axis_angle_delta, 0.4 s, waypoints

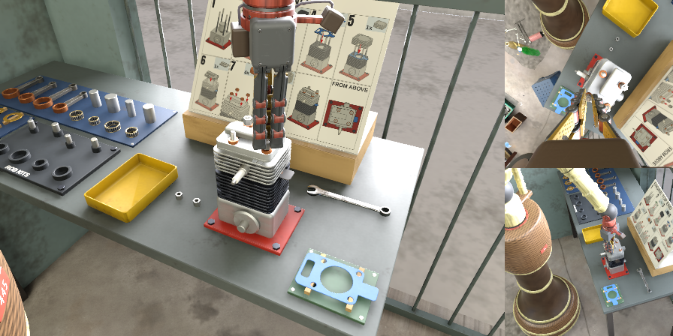R 572 125 226, 0 0 -100, 20 98 0, 11. Camera 403 -329 542, 24 75 -62, 95 -31 -1

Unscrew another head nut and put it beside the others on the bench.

position: 0.0 -0.1 0.0; rotation: -0.05 0.01 1.00 1.2; gripper: 2.6
